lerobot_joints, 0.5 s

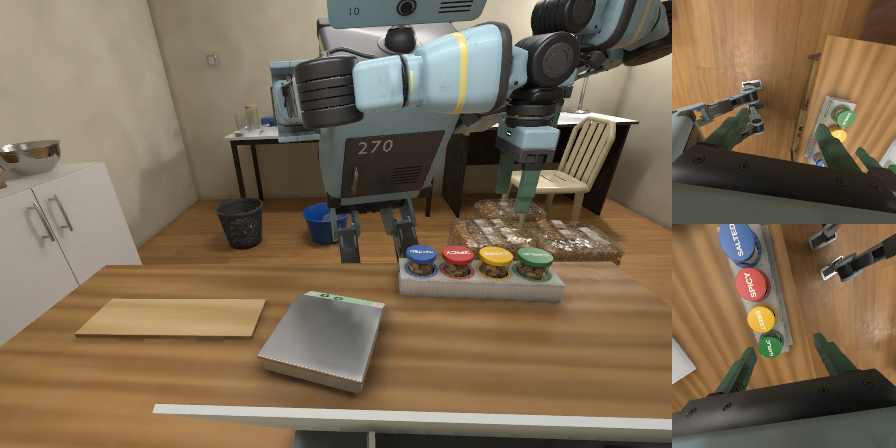R joints 126 -3 -86 83 -84 95 12, 454 95 167, -1 0 -100, -96 29 1, 80. L joints 151 57 -92 136 -62 94 -30, 333 218 240, 0 -1 -100, 94 -33 0, 92. Torso joints 360. Base. Camera 912 -284 377, -89 13 -44, 17 98 -5
{"right_j1.pos": 126.3, "right_j2.pos": -2.5, "right_j3.pos": -85.7, "right_j4.pos": 82.6, "right_j5.pos": -84.4, "right_j6.pos": 94.9, "right_j7.pos": 12.2, "right_grip.pos": 73, "left_j1.pos": 150.5, "left_j2.pos": 57.1, "left_j3.pos": -92.4, "left_j4.pos": 135.9, "left_j5.pos": -62.0, "left_j6.pos": 93.7, "left_j7.pos": -29.6, "left_grip.pos": 84, "t1.pos": 359.5, "forward.pos": 0.0, "left.pos": 0.0, "turn_left.pos": 0.0}

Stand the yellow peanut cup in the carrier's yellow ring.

{"done": true}
